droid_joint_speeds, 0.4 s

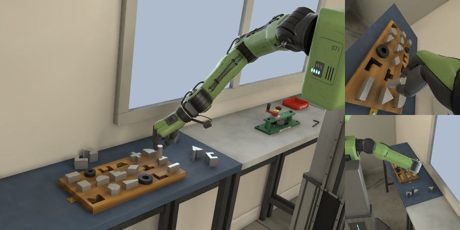R joints -43 62 111 -39 46, 316 -460 105, 0 -37 -93, 100 4 -1, 8, tips 15 30 124, 16 61 125, 7 45 63, -10 43 55. Torso joints 897. Camera 1039 736 786, -50 -78 -37, -86 49 12

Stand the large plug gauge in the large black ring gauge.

[0.00, 0.00, 0.01, 0.01, -0.01, 1.00, 0.000, 0.000, 0.000, 0.000, 0.000, 0.000, 0.000, 0.000, 0.000, 0.000, 0.000, 0.000, 0.000]
